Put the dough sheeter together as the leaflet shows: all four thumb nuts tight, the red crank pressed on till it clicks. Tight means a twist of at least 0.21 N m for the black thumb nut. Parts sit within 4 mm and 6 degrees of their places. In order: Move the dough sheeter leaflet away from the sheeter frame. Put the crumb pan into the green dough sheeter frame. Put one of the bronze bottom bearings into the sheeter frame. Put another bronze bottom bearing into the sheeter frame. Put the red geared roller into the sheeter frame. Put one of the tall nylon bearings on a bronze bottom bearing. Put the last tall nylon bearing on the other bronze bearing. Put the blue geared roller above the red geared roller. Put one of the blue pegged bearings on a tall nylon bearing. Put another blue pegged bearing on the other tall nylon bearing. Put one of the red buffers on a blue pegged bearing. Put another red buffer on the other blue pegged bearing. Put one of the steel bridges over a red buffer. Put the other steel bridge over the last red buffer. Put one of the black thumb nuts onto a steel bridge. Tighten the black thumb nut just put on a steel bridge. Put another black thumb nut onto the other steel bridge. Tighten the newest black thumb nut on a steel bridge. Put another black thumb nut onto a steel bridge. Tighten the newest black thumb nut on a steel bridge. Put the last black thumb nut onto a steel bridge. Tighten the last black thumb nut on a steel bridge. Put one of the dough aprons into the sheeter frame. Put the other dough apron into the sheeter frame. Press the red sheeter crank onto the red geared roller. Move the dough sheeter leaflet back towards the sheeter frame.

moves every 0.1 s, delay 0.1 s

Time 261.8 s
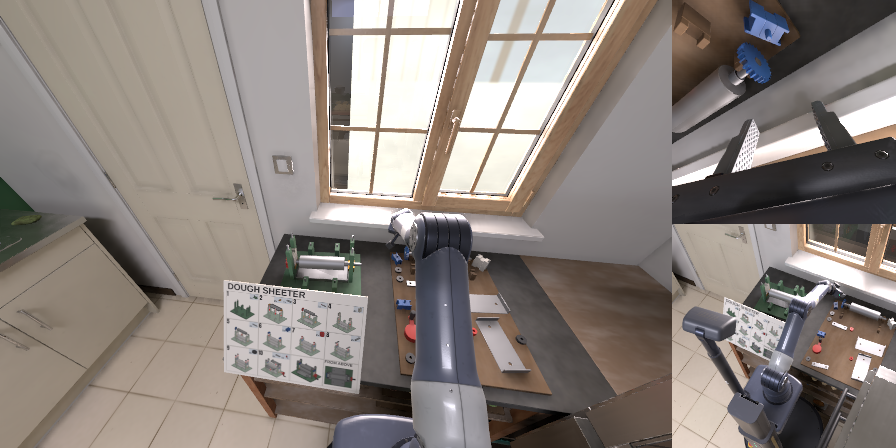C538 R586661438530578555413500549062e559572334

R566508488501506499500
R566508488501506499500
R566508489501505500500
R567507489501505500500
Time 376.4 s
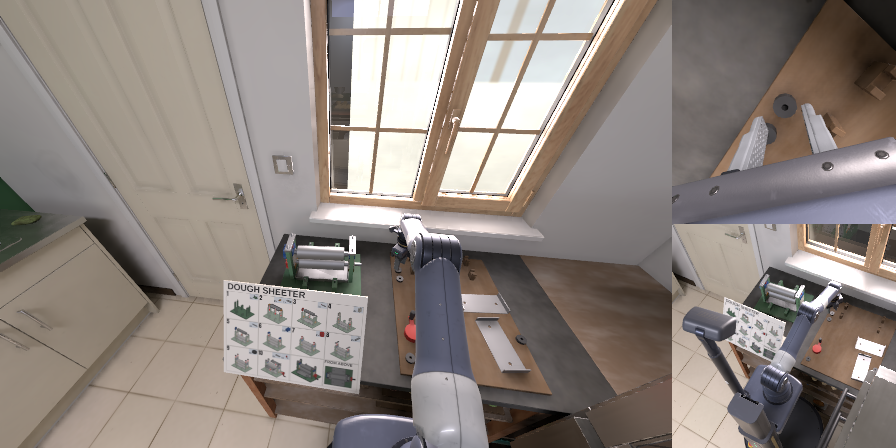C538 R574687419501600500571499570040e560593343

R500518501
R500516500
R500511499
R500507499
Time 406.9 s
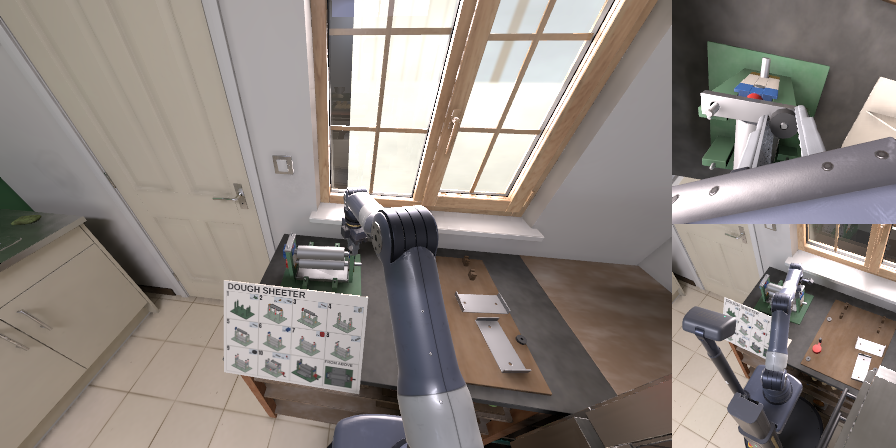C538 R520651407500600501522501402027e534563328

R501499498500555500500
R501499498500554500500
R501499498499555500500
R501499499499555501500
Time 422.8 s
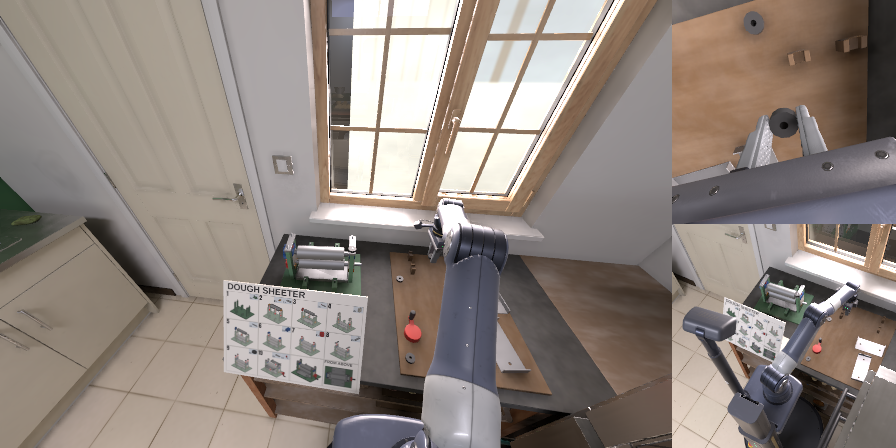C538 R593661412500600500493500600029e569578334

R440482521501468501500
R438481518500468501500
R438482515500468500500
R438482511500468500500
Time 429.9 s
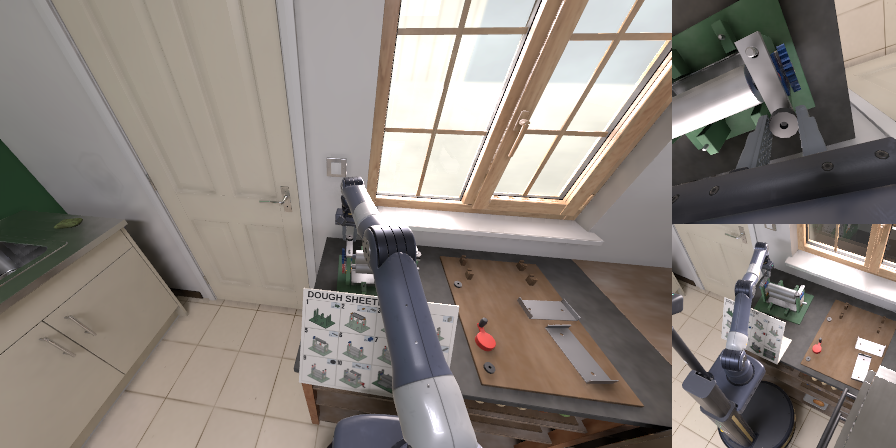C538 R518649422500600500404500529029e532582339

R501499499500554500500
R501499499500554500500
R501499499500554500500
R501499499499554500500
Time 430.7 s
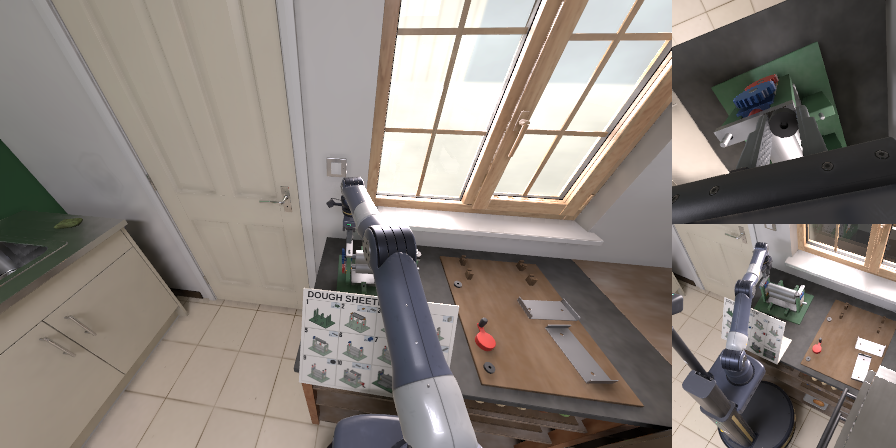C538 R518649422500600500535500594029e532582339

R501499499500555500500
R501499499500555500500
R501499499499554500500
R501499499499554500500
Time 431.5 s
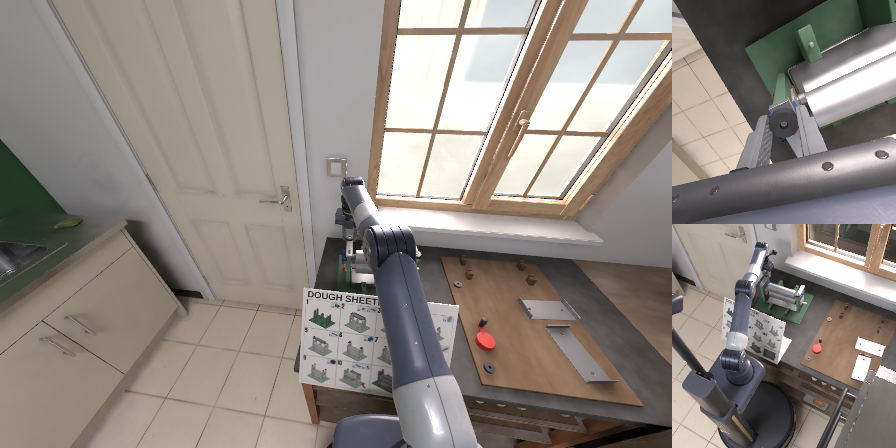C538 R518650422500600500591500458029e532582339

R501499499500554499500
R501499499500555500500
R501499499500554500500
R501499499499554499500
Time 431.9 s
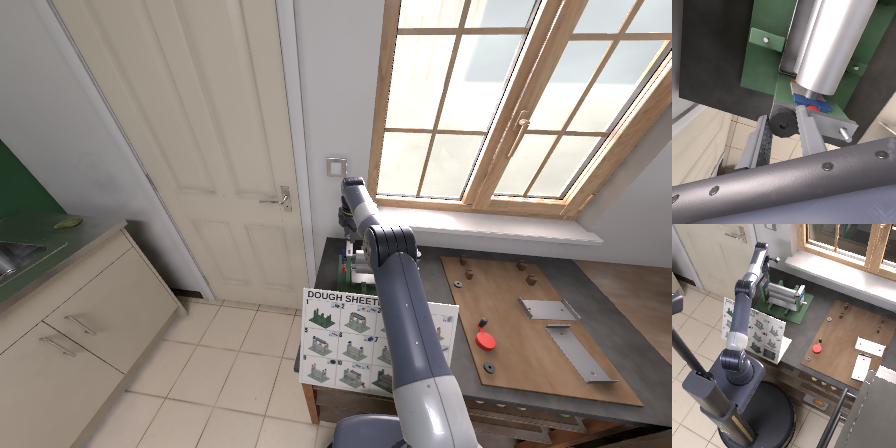C538 R518650422499600501531501405029e532581339

R501499499499554499500
R501499499499554500500
R501499499500554500500
R501499499500555499500
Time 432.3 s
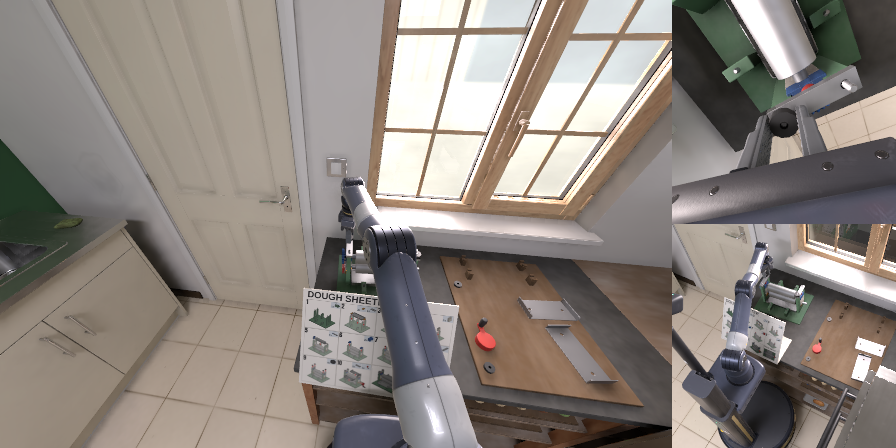C538 R518650422500600500452500412029e532581339

R501499499499555500500
R501499499500551500500
R501499499500531500500
hold
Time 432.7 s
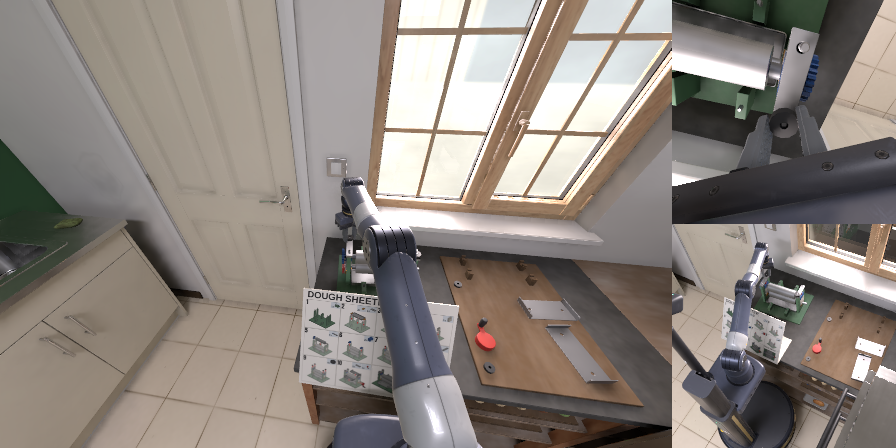C538 R518650422500600500407500462029e532582339

R501499499500502500500
hold
hold
R501499499500499500510
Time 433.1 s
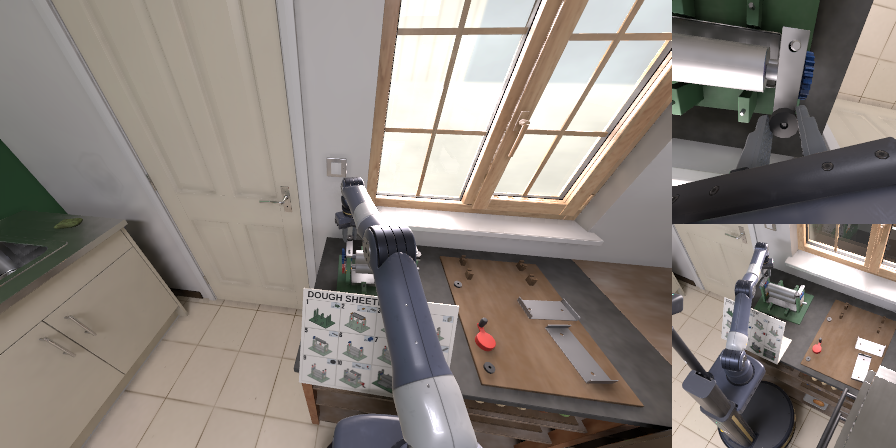C538 R518650422500600500407500464029e532582339

R501499499500499500508
hold
hold
R501499499500496500500
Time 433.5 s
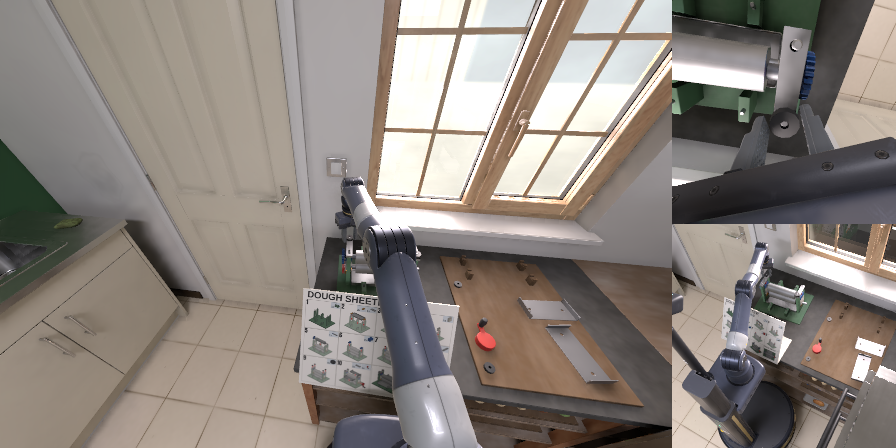C538 R518650422500600500407500463037e532582339

R501499499500476500500
R501499499500454500500
R500499498500444501500
R500499498500441501500
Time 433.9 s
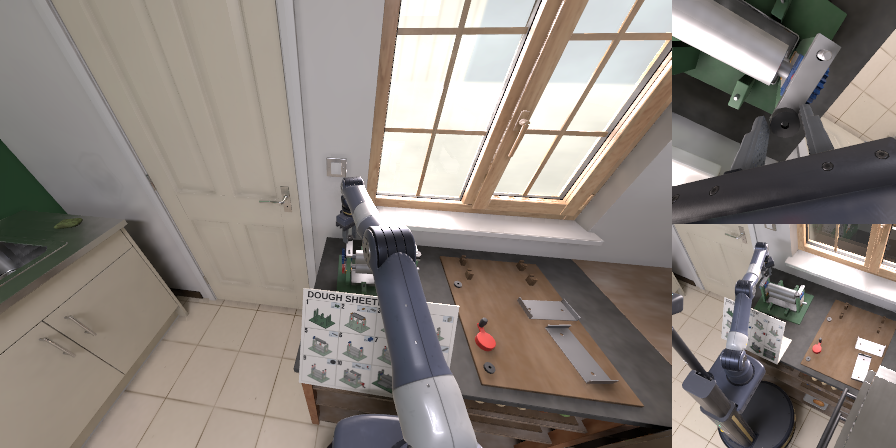C538 R518650422500600500442500419037e532582339

R501499499501441501500
R501499499501441501500
R501499499500441500500
R501499499500441500500
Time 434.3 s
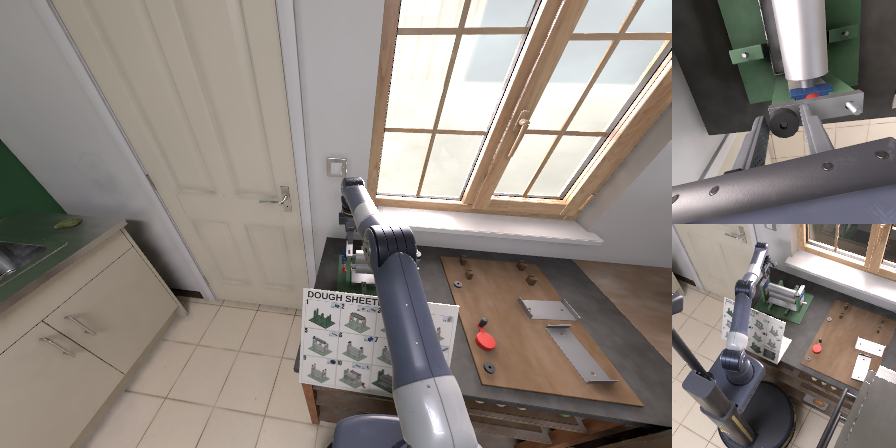C538 R518650422500600500526500404037e532582339

R501499499500441501500
R501499499500442501500
R501499499501441500500
R500499498501442500500
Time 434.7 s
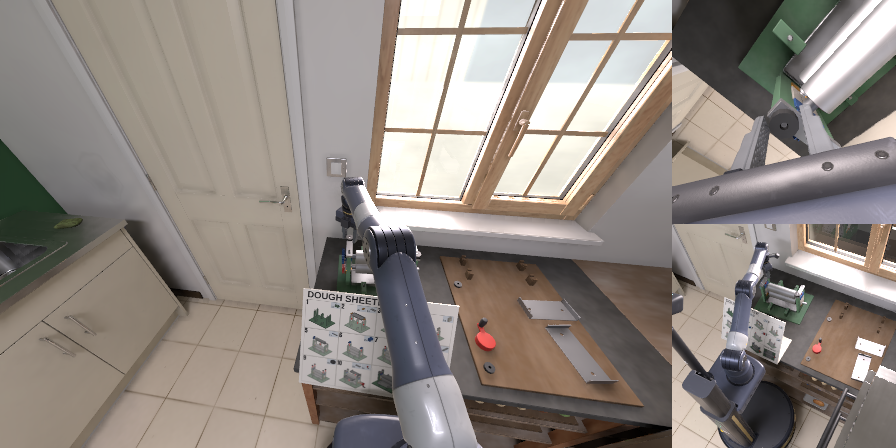C538 R518650422500600500591500460037e532582339

R500498498500441501500
R501499499500441501500
R502500499500441500500
R501499499501442500500
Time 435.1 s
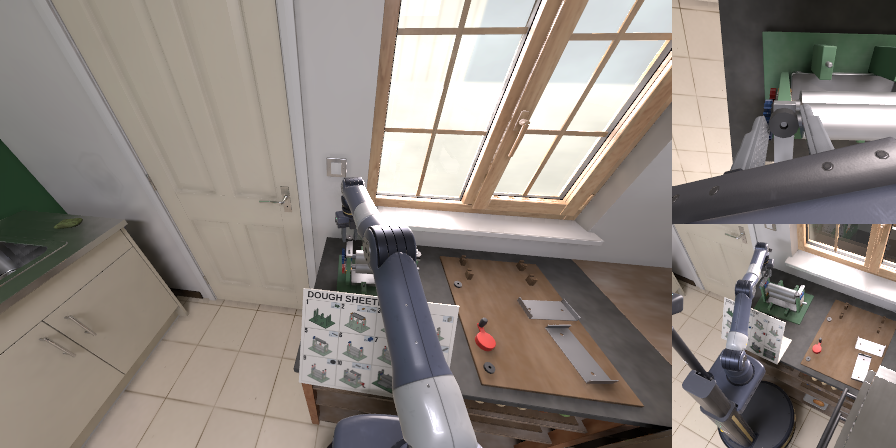C538 R518650422500600500589500545037e532582339

R500499499500441500500
R501499499500442500500
R501500499500442501500
R501499499500441501500
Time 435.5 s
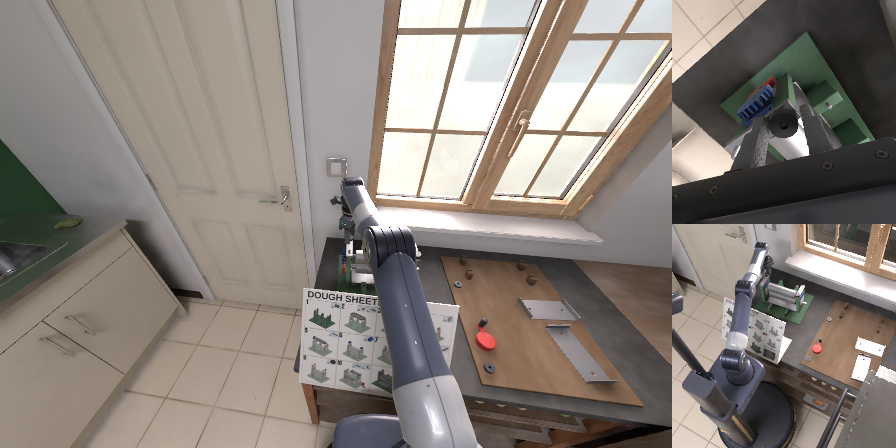C538 R518650422500600500522500598037e532582339

R501499499501441501500
R500499498501442500500
R501498498501441500500
R501499499500441500500
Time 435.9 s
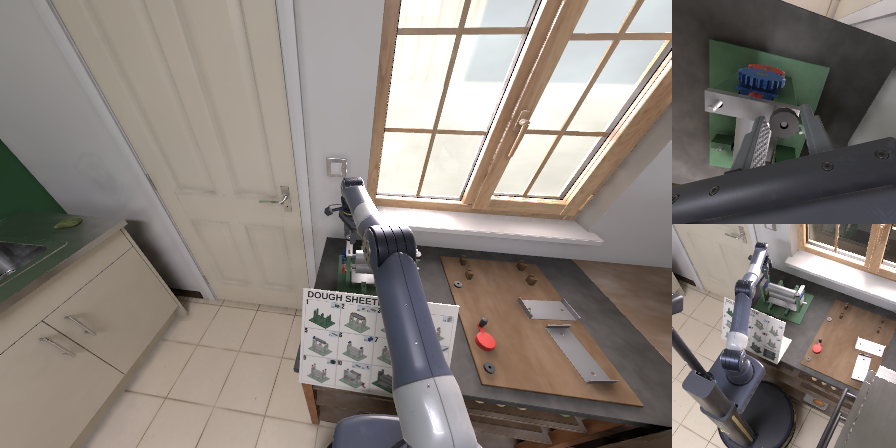C538 R518650422500600500437500578037e532581339

R501499499500442501500
R500499499500446501500
R501498499501466500500
hold
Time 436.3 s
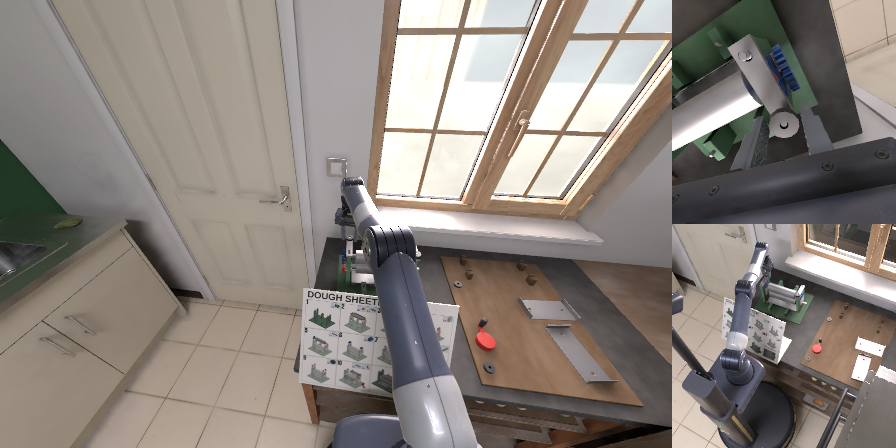C538 R518650422500600500401500516037e532582339

R501499499500498500500
hold
hold
R501499499500501500485
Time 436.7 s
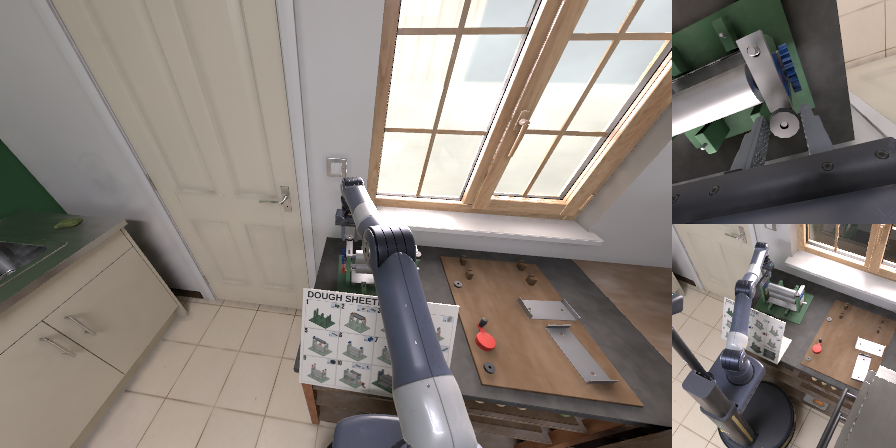C538 R518650422500600500401500515037e532582339

hold
hold
hold
R501499499500504501500
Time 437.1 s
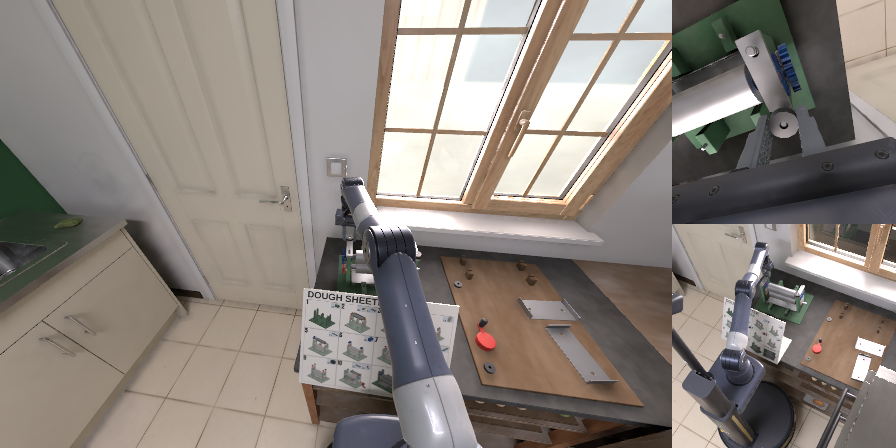C538 R518650422500600500401500515028e532582339

R501499499500523500500
R501499499500543500500
R501499499500552500500
R501499499500555499500
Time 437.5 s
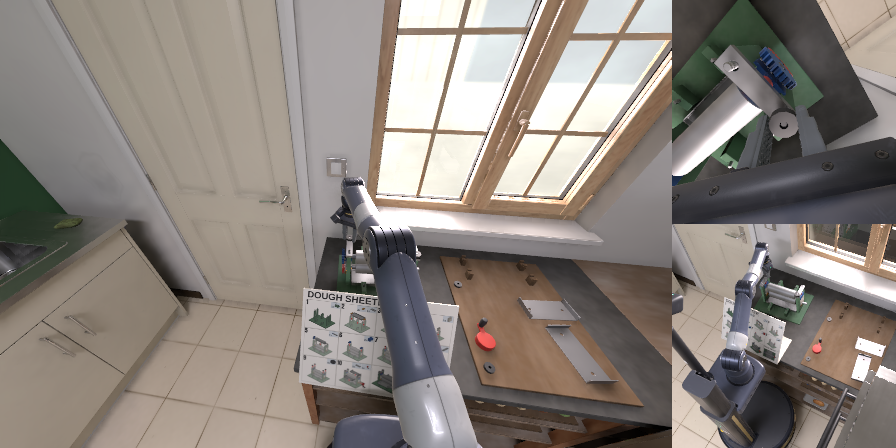C538 R518650422499600500423500564028e532582339

R501499499500554499500
R501499499500554499500
R501499499500554500500
R501499499500555500500
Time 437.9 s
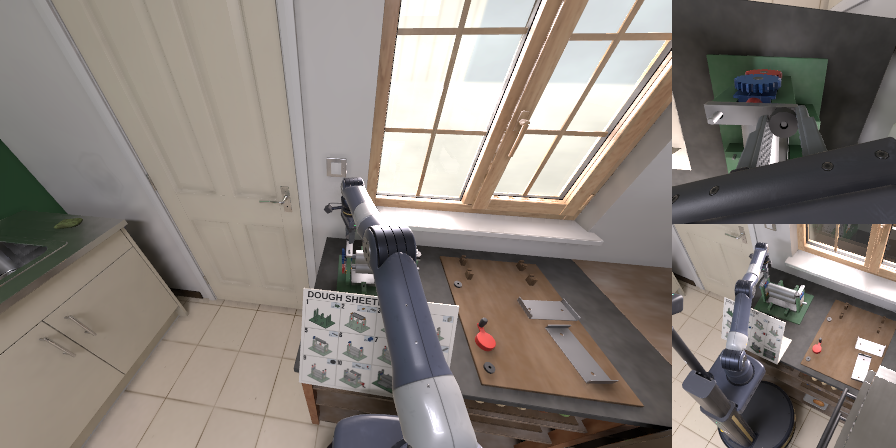C538 R518650422500600500494500600028e532581339

R501499499499555500500
R501499499499555500500
R501499499500554500500
R501499499500554500500
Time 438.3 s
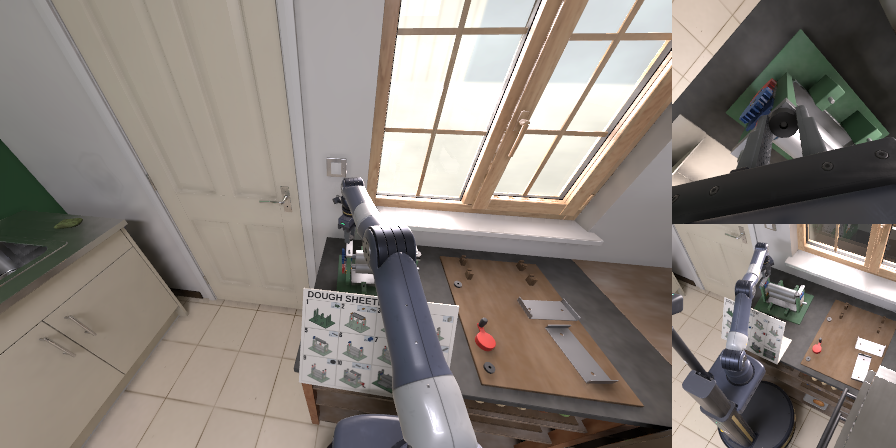C538 R518650422500600500569500572028e532582339

R501499499500555500500
R501499499500555499500
R501499499500554499500
R501499499500554500500
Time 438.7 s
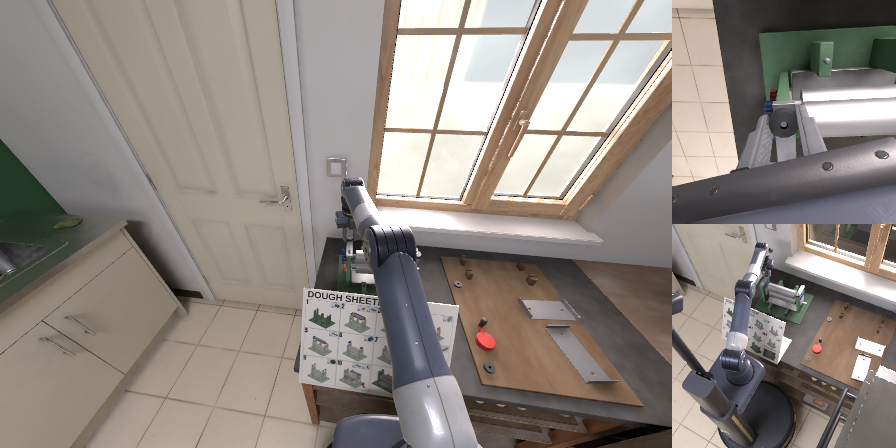C538 R518650422500600500600500498028e532582339

R501499499500554500500
R501499499500555499500
R501499499500555499500
R501499499499555500500
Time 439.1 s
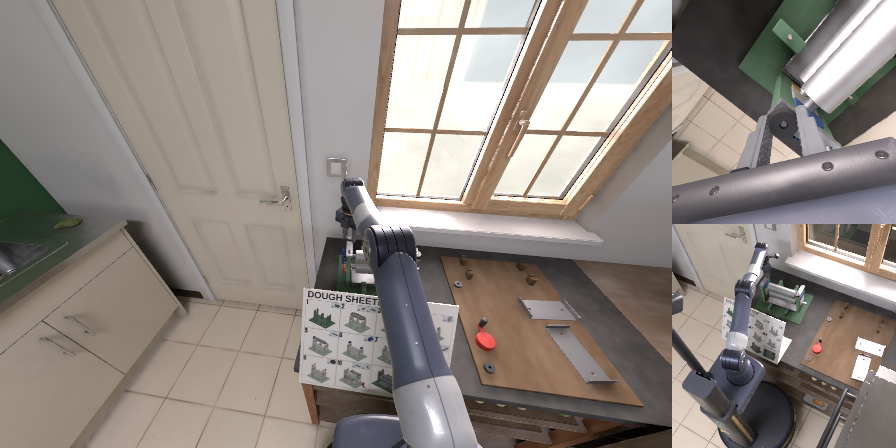C538 R518650422500600500567500426028e532581339

R501499499499555500500
R501499499500554499500
R501499499500554499500
R501499499500555500500
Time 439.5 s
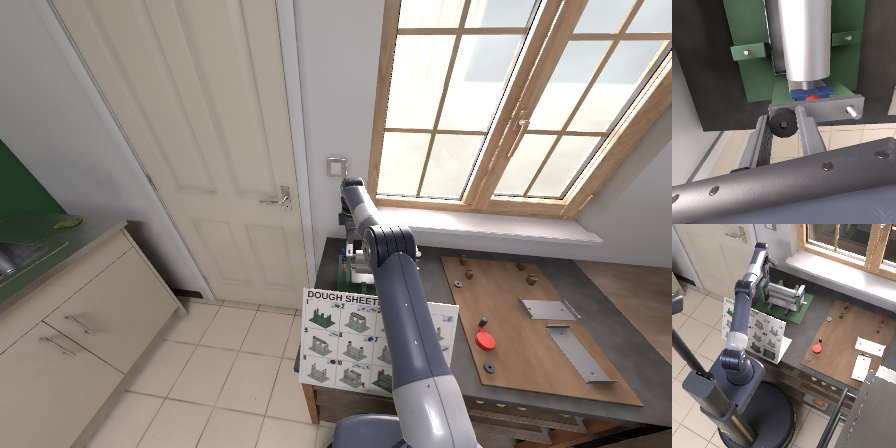C538 R518650422500600500491500400028e532582339

R501499499500555500500
R501499499500554500500
R501499499500555500500
R501499499499551500500
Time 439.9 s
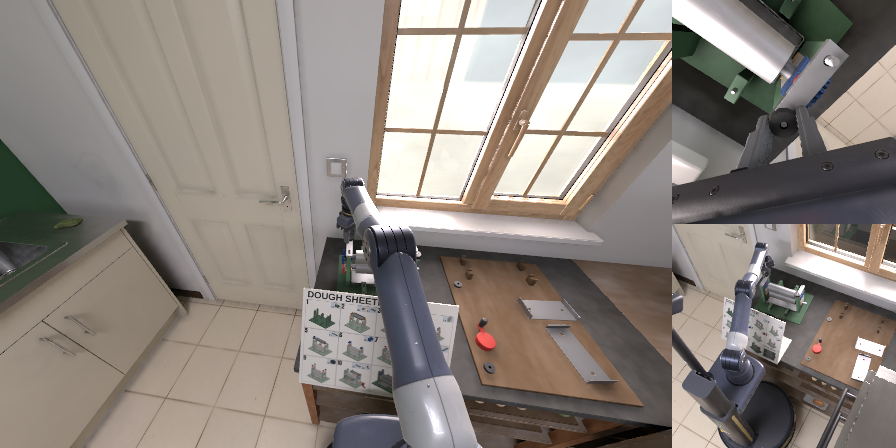C538 R518650422500600500421500439028e532582339

R501499499500532500500
R501499499500512500500
R501499499500502500500
hold
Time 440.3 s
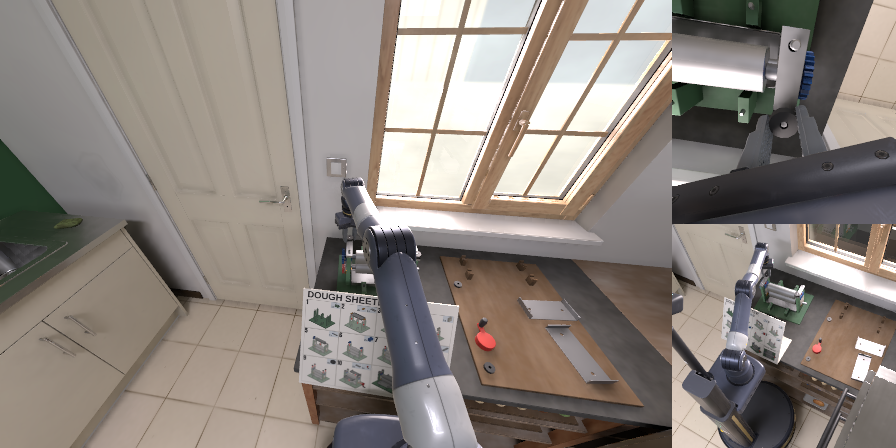C538 R518650422500600500407500464028e532582339

R501499499500500500510
R501499499500500500508
hold
hold
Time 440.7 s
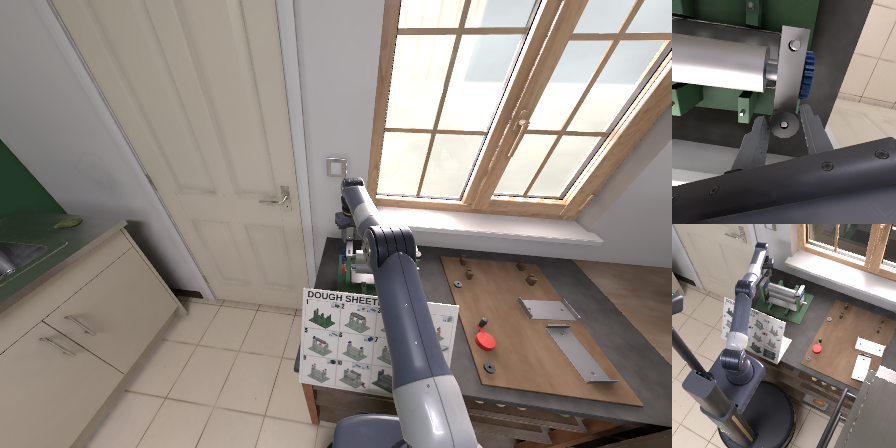C538 R518650422500600500407500464036e532582339

R501499498500496500500
R501499498500475500500
R501499499501453500500
R500499499501443501500
R500499499500441501500
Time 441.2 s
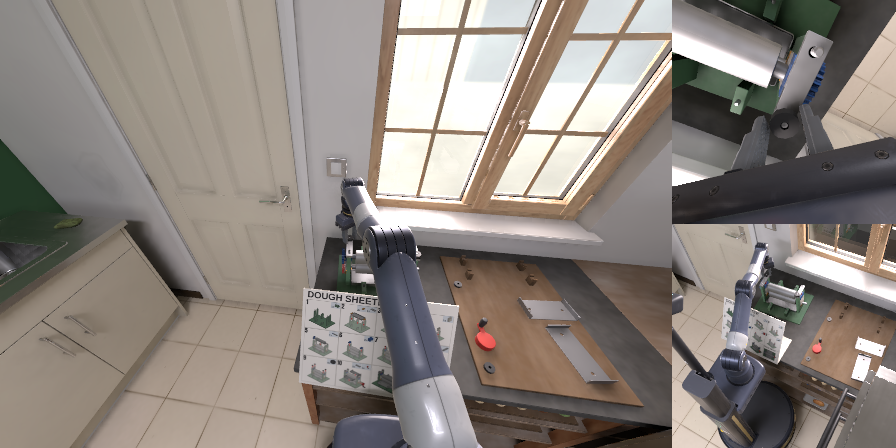C538 R518650422500600500433500426036e532581339

R501499499500442500500
R501499499500441500500
R501498499500441501500
R501499499500441501500
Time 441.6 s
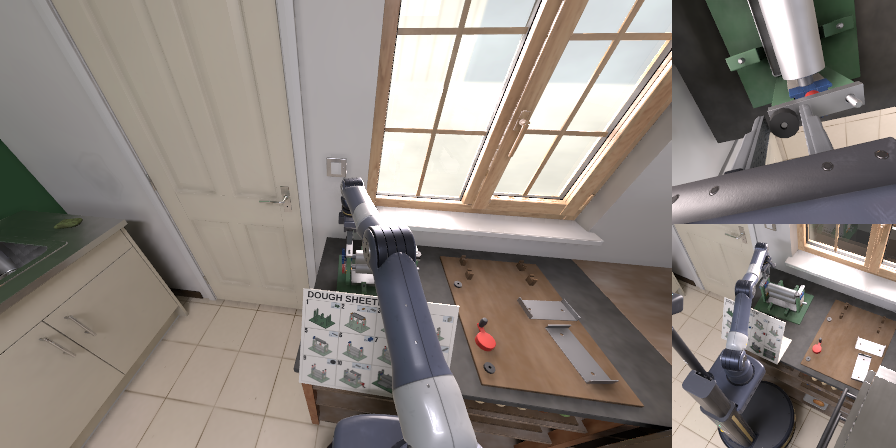C538 R518650422500600500515500401036e532582339

R501499499501441501500
R501499498501442500500
R501499498500441500500
R501499499500441500500
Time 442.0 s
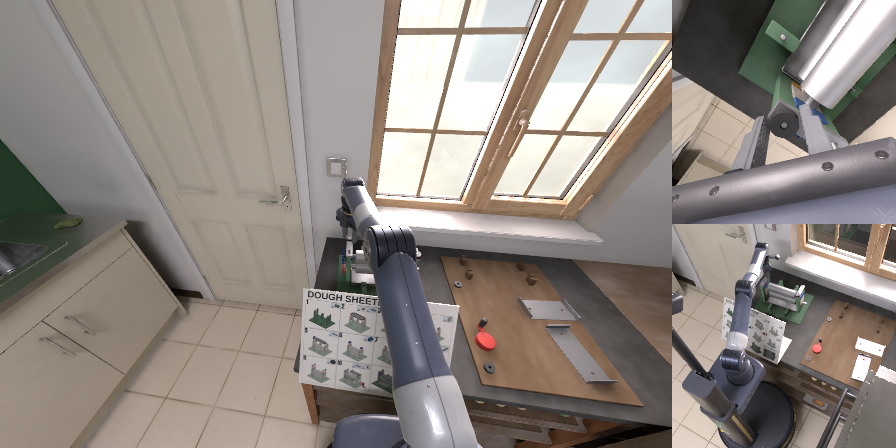C538 R518650422500600500586500449036e532582339

R501500499500441501500
R501499499500441501500
R501499499500442500500
R501499499501441500500
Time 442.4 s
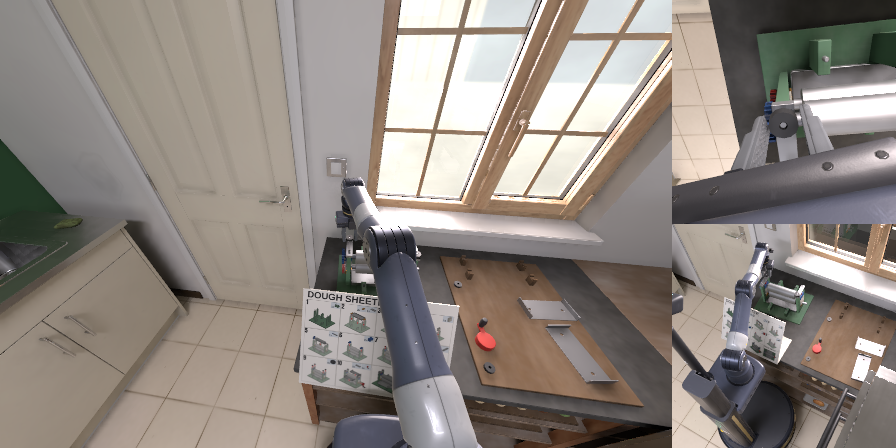C538 R518650422500600500594500535036e532582339

R500499498501442501500
R500499499500441501500
R501499499500441500500
R501499499501442500500
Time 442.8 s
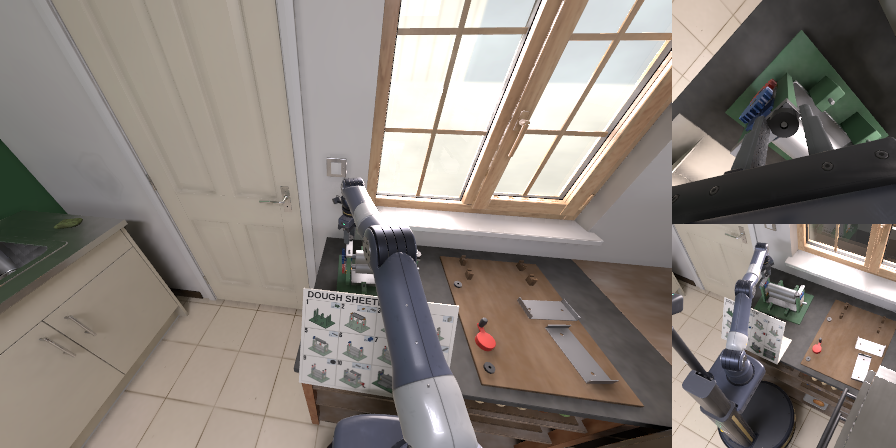C538 R518650422500600500533500595036e532582339

R501498499501441500500
R501499499500441500500
R501500499500441501500
R500499499500442501500
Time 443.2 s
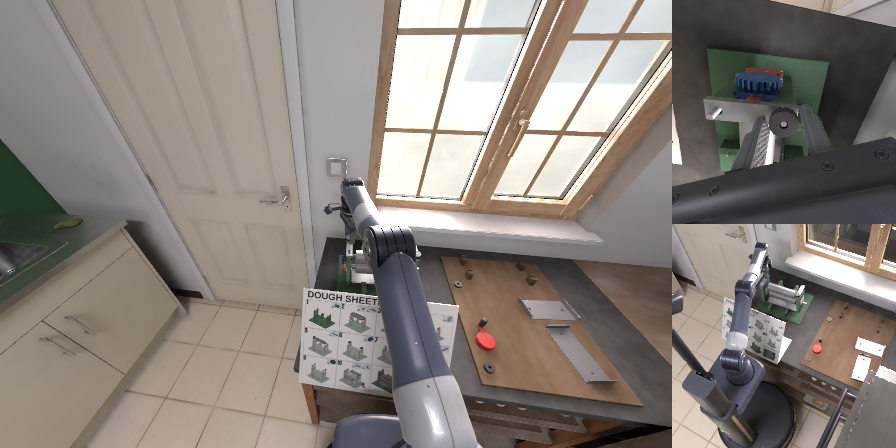C538 R518650422500600500447500585036e532582339

R501498499501442500500
R501499499501445500500
R501499498500466500500
R501499498500488500500
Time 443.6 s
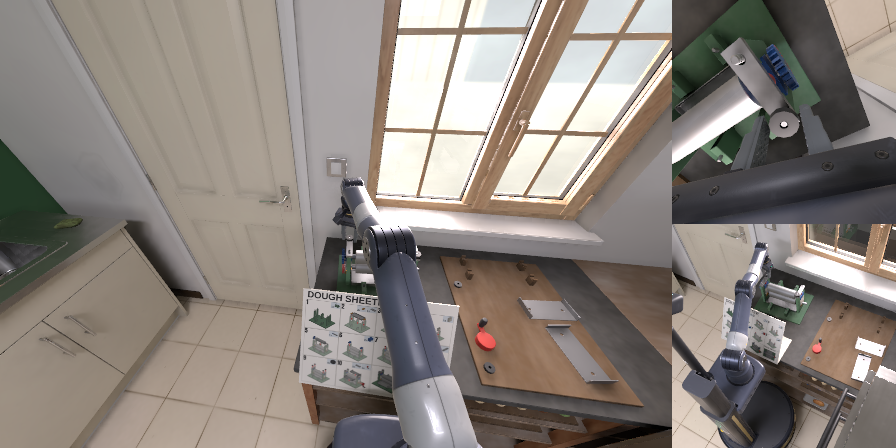C538 R518650422500600500402500520036e532582339

R500499499
hold
R501500499500501501486
R501499499
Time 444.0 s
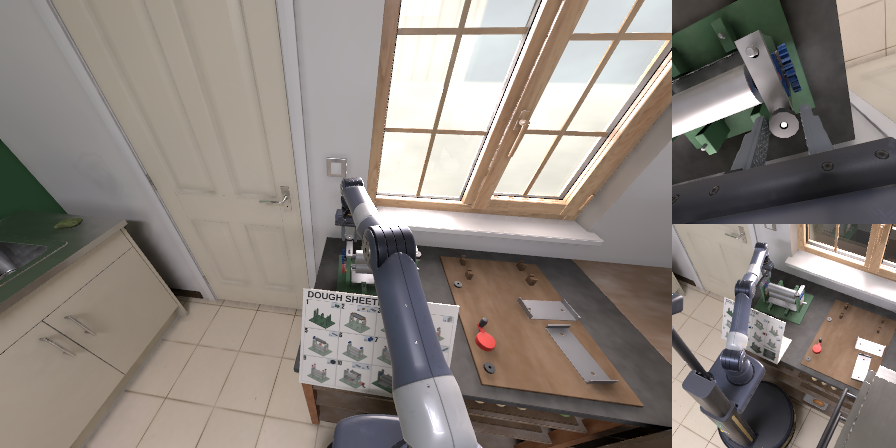C538 R518650422500600500401500515036e532582339

R501499499500500500500
hold
R501498499500504500500
R501499499500523500500
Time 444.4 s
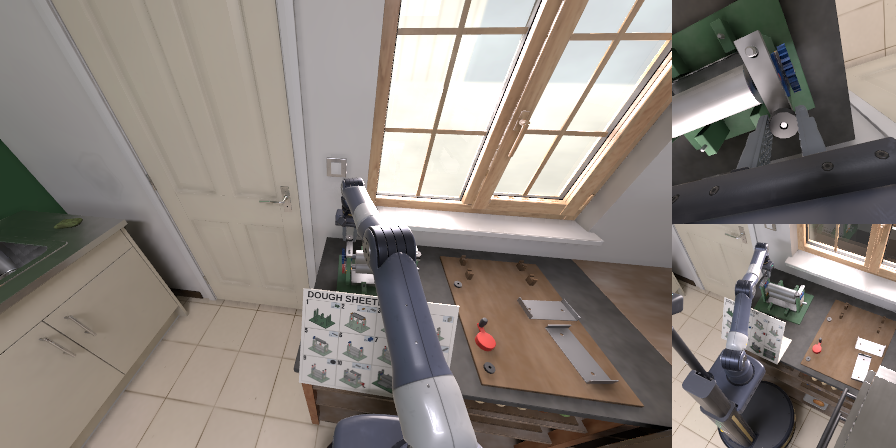C538 R518650422500600500401500516028e532582339

R501499499500543499500
R501499499500552499500
R501499499500554500500
R501499499500555500500
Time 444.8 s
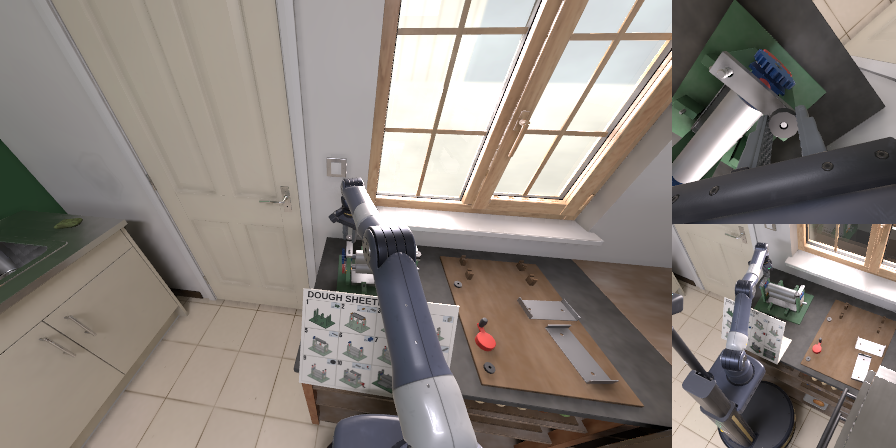C538 R518650422500600500430500572028e532582339

R501499499500554500500
R501499499500554500500
R501499499499554499500
R501499499499555499500
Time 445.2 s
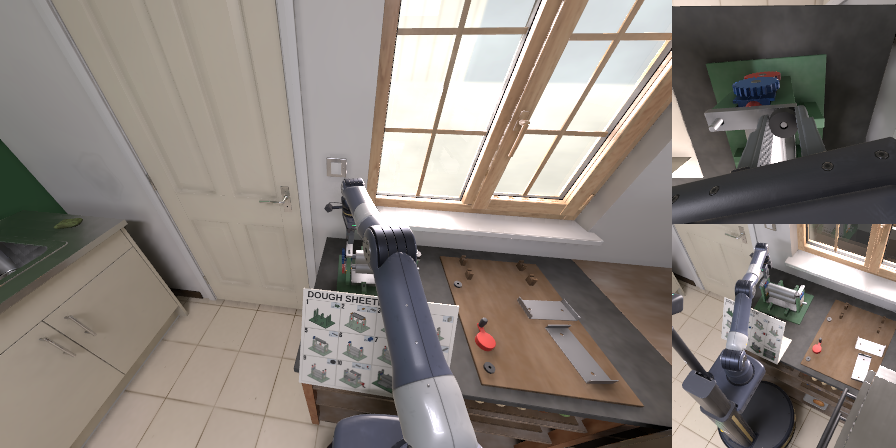C538 R518650422500600500505500600027e532582339

R500499499500555500500
R500499499500555500500
R501499499500554500500
R501499499500554500500
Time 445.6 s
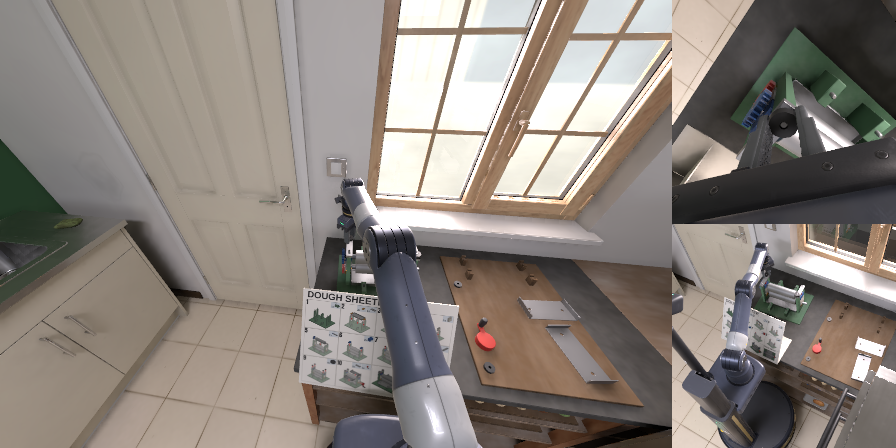C538 R518650422500600500577500564027e532582339

R501499499500554500500
R501499499500555500500
R501499499500554500500
R501499499499555499500
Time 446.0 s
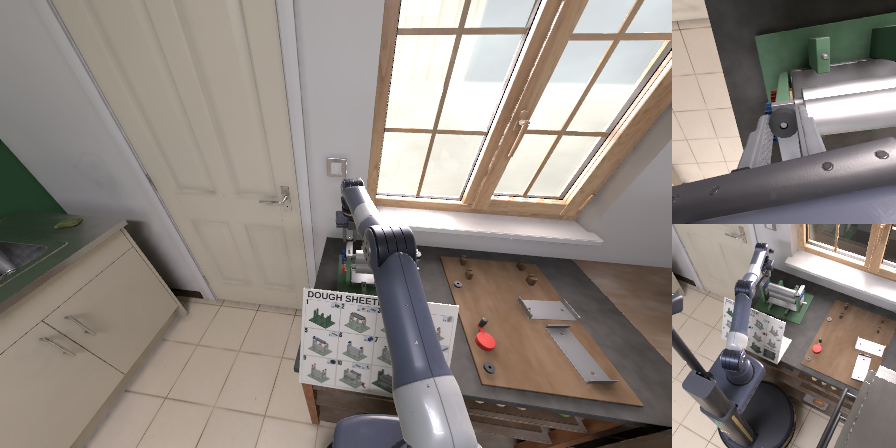C538 R518650422500600500599500487027e532581339

R501499499499554499500
R501499499500554500500
R501499499500554499500
R501499499500555499500
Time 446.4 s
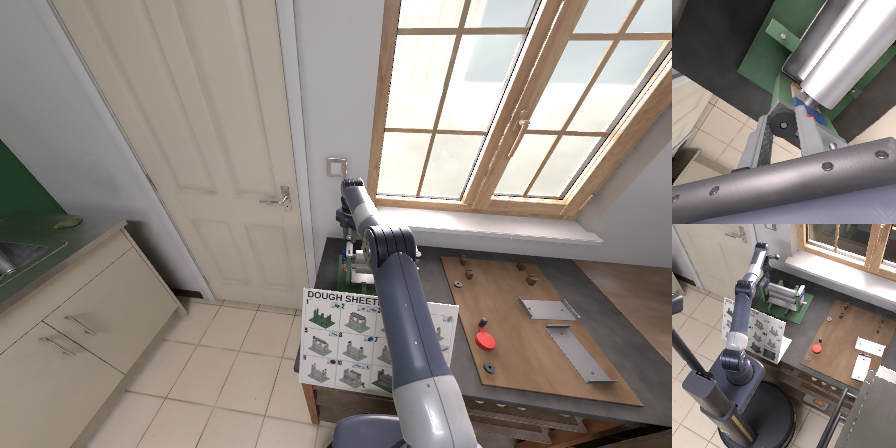C538 R518650422499600500559500419027e532582339

R502499499500554499500
R502499499500555499500
R502499499500555499500
R502499499500554499500
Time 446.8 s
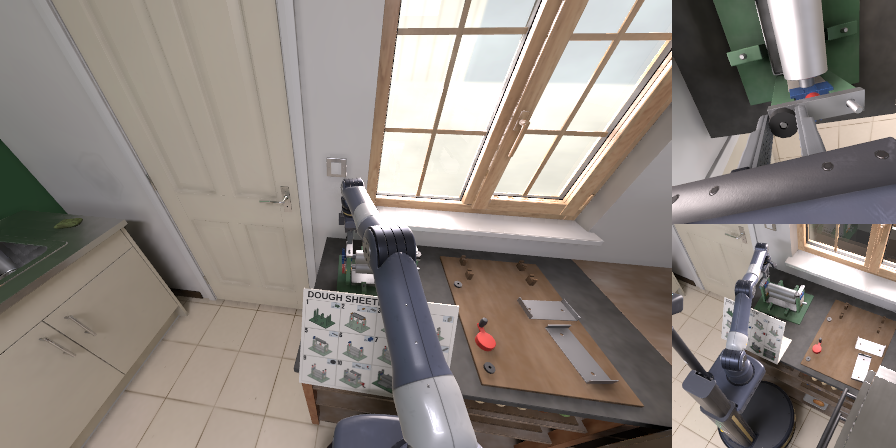C538 R518650422500600500480500402027e532582339

R501499499499554499500
R501499499499555500500
R501499499500552500500
R501499499500531500500
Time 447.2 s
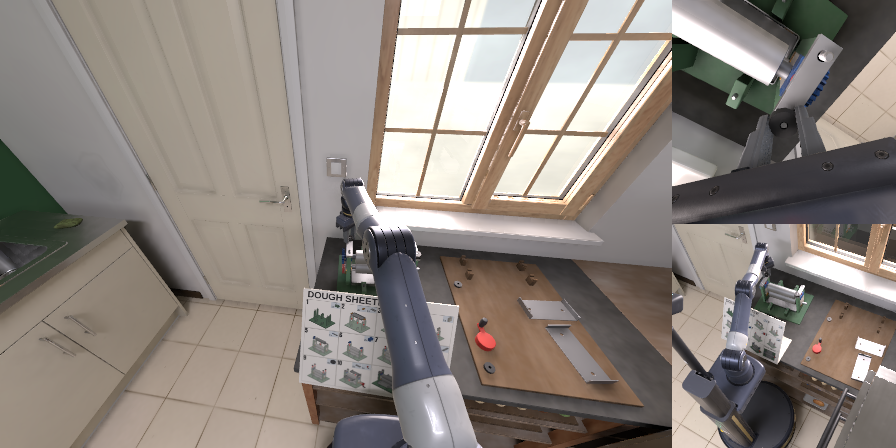C538 R518651422500600500415500447027e532582339

R501499498500511500500
hold
hold
R501499498500500500510
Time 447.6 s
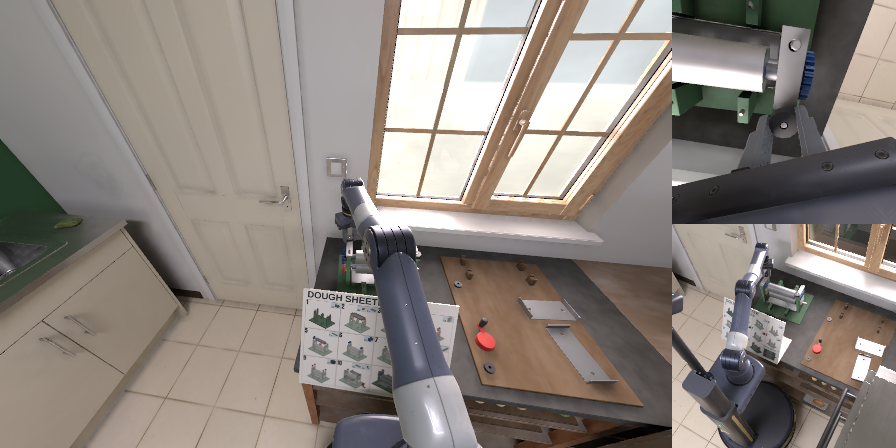C538 R518651422500600500407500464027e532582339

hold
hold
R501499499
R501499499500496500500
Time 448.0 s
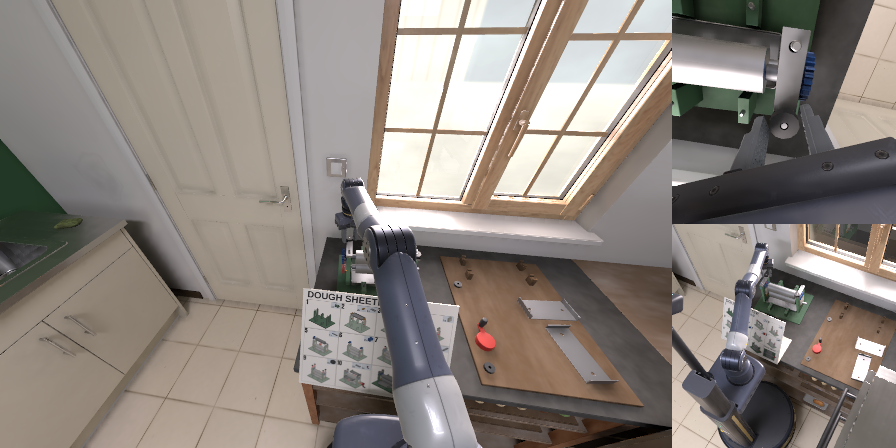C538 R518650422500600500407500464037e532582339

R501499499500475500500
R501499499500453500500
R500499499500444501500
R500499499501441501500
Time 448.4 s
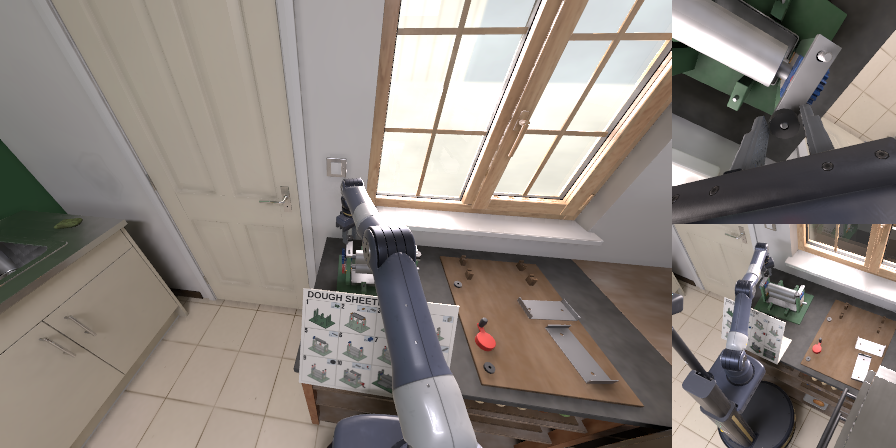C538 R518650422500600500442500419037e532582339

R501499499501441501500
R501498499500441500500
R501499499500441500500
R501499499500442501500
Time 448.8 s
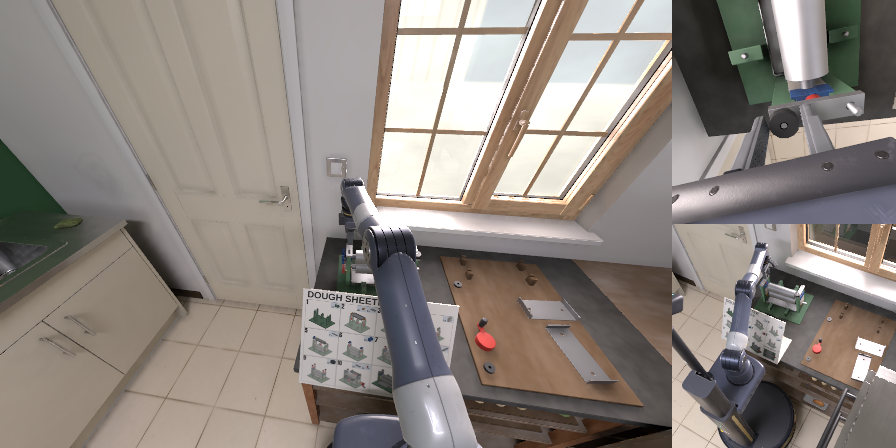C538 R518650422500600500526500403037e532582339

R501499499500441501500
R501499499501441501500
R501499499501441500500
R501499498500441500500
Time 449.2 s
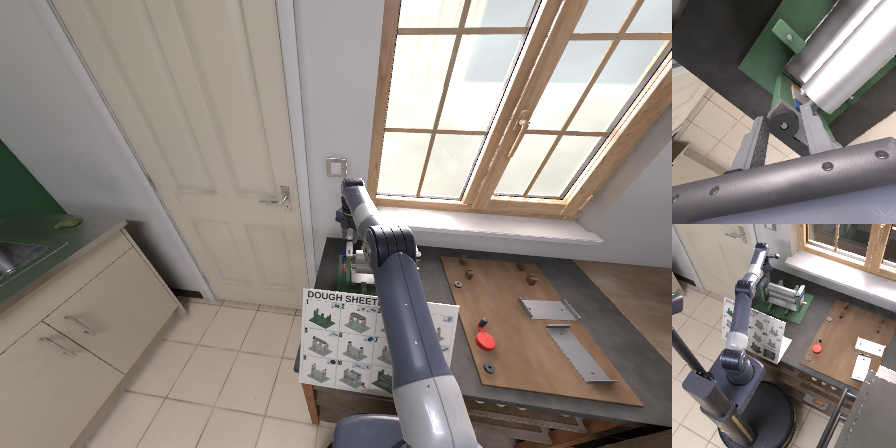C538 R518650422500600500591500459037e532582339

R500500498500441500500
R501499499500442501500
R501498499500442501500
R501499499500442500500
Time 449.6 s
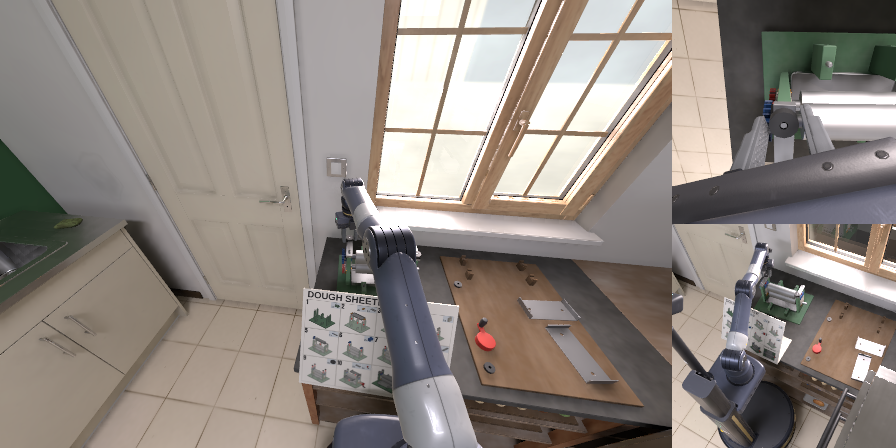C538 R518650422500600500589500545037e532582339

R501499499501441500500
R500499499501441501500
R501499499500441501500
R501499499500442500500
